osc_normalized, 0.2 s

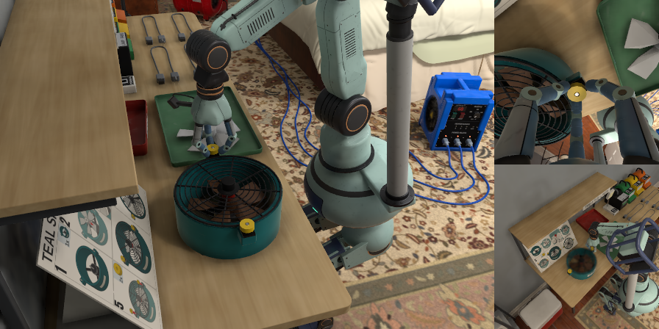R 363 97 119, 0 -1 -100, -85 -53 1, 28, tips 0 -21 147, 21 12 147, -18 10 147. Base. Camera 529 974 772, -22 -75 -62, -96 27 1

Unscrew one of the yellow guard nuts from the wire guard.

[0.000, 0.000, 0.000, 0.000, 0.000, 0.000, 0.72, 0.000, 0.016, -0.012, -0.052, -0.027, -0.019, 0.024, -0.015, -0.016, 0.000, 0.000, 0.000]
